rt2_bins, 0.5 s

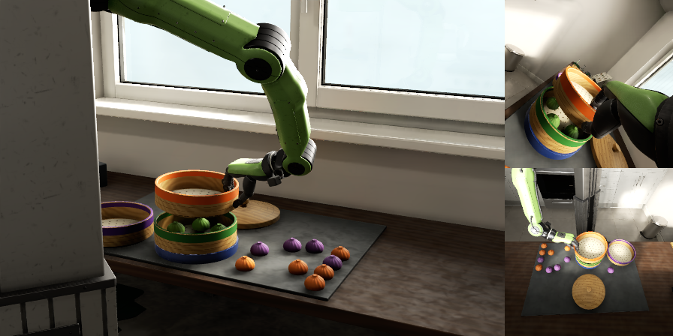R 189 -492 143, 41 14 -90, 73 54 41, 2, tips 15 36 124, 21 51 125, 4 54 125, -12 63 121. Camera -1253 105 668, 88 -39 -28, -41 -91 1

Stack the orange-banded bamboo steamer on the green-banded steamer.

0 122 131 123 126 127 126 255 129 129 128 128 128 128 128 128 128 128 127 128
